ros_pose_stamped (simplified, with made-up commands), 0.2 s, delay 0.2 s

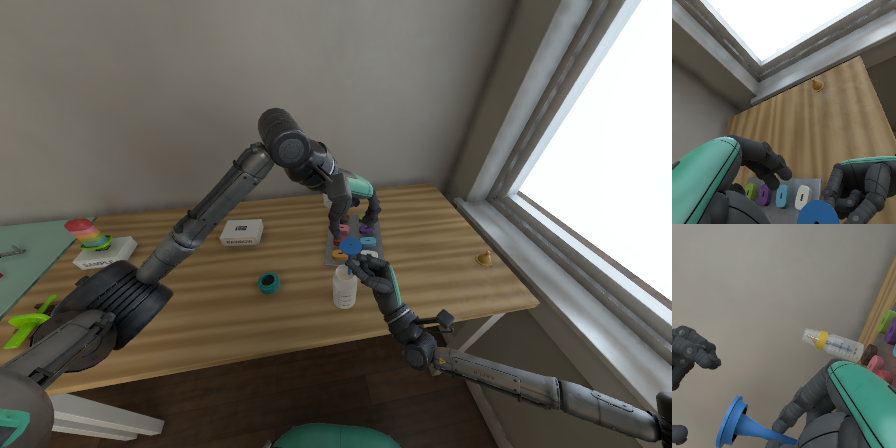R 438 -8 173, 23 89 40, 97 -24 -2, 0, tips 15 36 124, 16 56 126, 7 45 64, -10 42 57, -22 41 52. L 444 -4 271, 1 -1 -100, -58 81 -1, 57, tips 15 -12 124, 24 -85 126, 6 -84 125, -10 -40 66, -21 -39 59. Base. Head 4 38. Camera 120 6 573, 74 5 -67, 7 -100 -1
right_pose: {position: {x: 0.4377, y: -0.0082, z: 0.1730}, orientation: {x: -0.435, y: -0.330, z: -0.656, w: 0.521}}
right_gripper: {position: 0.0000}
right_thumb: {thumb_x: 0.0150, thumb_y: 0.0361, thumb_z: 0.1243}
right_index: {index_x: 0.0160, index_y: 0.0556, index_z: 0.1259}
right_middle: {middle_x: 0.0066, middle_y: 0.0449, middle_z: 0.0639}
right_ring: {ring_x: -0.0101, ring_y: 0.0419, ring_z: 0.0571}
right_little: {little_x: -0.0218, little_y: 0.0414, little_z: 0.0518}
left_pose: {position: {x: 0.4436, y: -0.0037, z: 0.2706}, orientation: {x: -0.305, y: 0.952, z: -0.004, w: 0.003}}
left_gripper: {position: 0.0573}
left_thumb: {thumb_x: 0.0152, thumb_y: -0.0123, thumb_z: 0.1244}
left_index: {index_x: 0.0237, index_y: -0.0849, index_z: 0.1256}
left_middle: {middle_x: 0.0062, middle_y: -0.0841, middle_z: 0.1254}
left_ring: {ring_x: -0.0099, ring_y: -0.0401, ring_z: 0.0655}
left_little: {little_x: -0.0211, little_y: -0.0388, little_z: 0.0593}
base: {forward: 0.0000, left: 0.0000, turn_left: 0.000}
head: {pan: 0.068, tilt: 0.662}

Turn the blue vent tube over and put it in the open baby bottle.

right_pose: {position: {x: 0.4378, y: -0.0076, z: 0.1601}, orientation: {x: -0.435, y: -0.330, z: -0.656, w: 0.521}}
right_thumb: {thumb_x: 0.0170, thumb_y: 0.0441, thumb_z: 0.1223}
right_index: {index_x: 0.0171, index_y: 0.0477, index_z: 0.1231}
right_middle: {middle_x: 0.0065, middle_y: 0.0444, middle_z: 0.0641}
right_ring: {ring_x: -0.0105, ring_y: 0.0414, ring_z: 0.0577}
right_little: {little_x: -0.0213, little_y: 0.0409, little_z: 0.0520}
left_pose: {position: {x: 0.4372, y: -0.0032, z: 0.2217}, orientation: {x: -0.305, y: 0.952, z: -0.006, w: 0.002}}
left_gripper: {position: 0.0579}
left_thumb: {thumb_x: 0.0152, thumb_y: -0.0103, thumb_z: 0.1244}
left_index: {index_x: 0.0237, index_y: -0.0834, index_z: 0.1256}
left_middle: {middle_x: 0.0062, middle_y: -0.0831, middle_z: 0.1254}
left_ring: {ring_x: -0.0099, ring_y: -0.0401, ring_z: 0.0665}
left_little: {little_x: -0.0206, little_y: -0.0388, little_z: 0.0598}
